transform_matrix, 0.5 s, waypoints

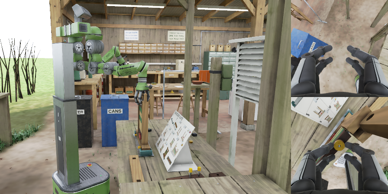R 206 -677 1030, 0 0 -100, -98 -20 0, 26, tips 18 -21 147, 18 21 147, -18 20 147, -18 -20 147. L 671 265 1208, 56 12 -82, -14 -96 -23, 37, tips 18 27 147, 18 -26 146, -18 -26 146, -18 26 146. Base. Camera -765 -1966 1364, 60 78 -18, 79 -61 1
right matrix: 0.201 -0.980 -0.002 0.206 -0.980 -0.201 -0.002 -0.677 0.001 0.003 -1.000 1.030; gripper: 0.026; thumb: 0.018 -0.021 0.147; index: 0.018 0.021 0.147; middle: -0.018 0.020 0.147; ring: -0.018 -0.020 0.147
left matrix: 0.815 -0.140 0.562 0.671 -0.246 -0.962 0.117 0.265 0.525 -0.234 -0.819 1.208; gripper: 0.037; thumb: 0.018 0.027 0.147; index: 0.018 -0.026 0.146; middle: -0.018 -0.026 0.146; ring: -0.018 0.026 0.146
base: 0.000 0.000 0.000

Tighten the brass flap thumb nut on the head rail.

right matrix: -0.487 -0.873 -0.003 0.218 -0.873 0.487 -0.002 -0.679 0.004 0.001 -1.000 1.030; gripper: 0.006; thumb: 0.018 -0.002 0.139; index: 0.018 -0.007 0.135; middle: -0.018 -0.005 0.137; ring: -0.018 0.005 0.137
left matrix: 0.815 -0.140 0.562 0.671 -0.246 -0.962 0.117 0.266 0.525 -0.233 -0.819 1.208; thumb: 0.018 0.026 0.147; index: 0.018 -0.026 0.147
